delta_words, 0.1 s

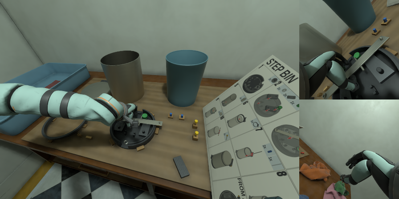R 615 68 84, 13 87 48, 22 -50 84, 30, tips 13 18 104, 18 61 105, 3 61 105. L -100 389 328, 2 100 6, -22 6 -97, 23, tips 13 -15 91, 14 -64 92, 6 -36 62. Base. Camera 1235, -5 65 76, 100 8 0

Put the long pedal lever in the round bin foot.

R right 0 open 1t500500500i500499500m500499500 L down 7 tipnear 1t500500500i500500500m500500500 B500500500
